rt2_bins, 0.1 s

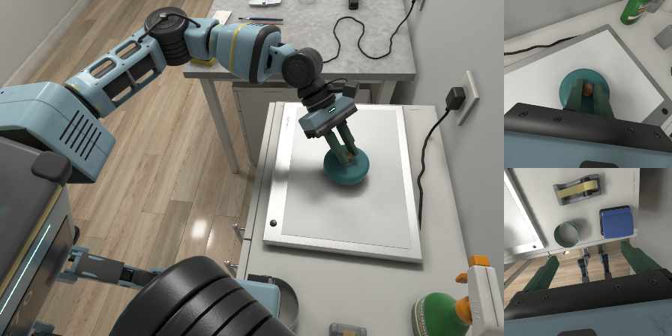R 547 -43 263, 0 0 -100, 0 -100 0, 110. L 661 367 87, 51 -49 -71, -69 -72 0, 20. Camera 591 -41 638, -20 53 -82, 98 17 -13

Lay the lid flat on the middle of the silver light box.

0 128 128 128 128 128 128 0 127 131 123 128 128 128 255
